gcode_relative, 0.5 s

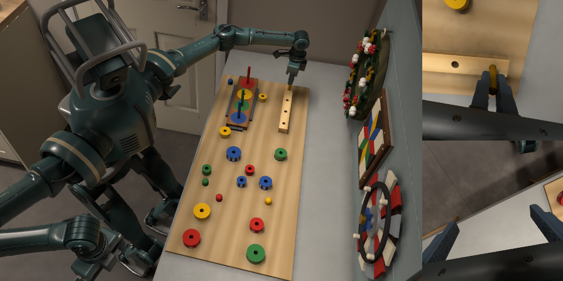R 291 -389 240, 0 0 -100, 0 100 0, 110. L 416 666 96, -1 1 -100, -12 99 1, 11. Base. Camera 660 -532 1121, -30 56 -78, 88 48 0

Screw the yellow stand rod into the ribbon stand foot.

T2 G91 G1 X-0.6 Y-0.7 Z37.1 A0.0 B0.0 C0.5 S0.1
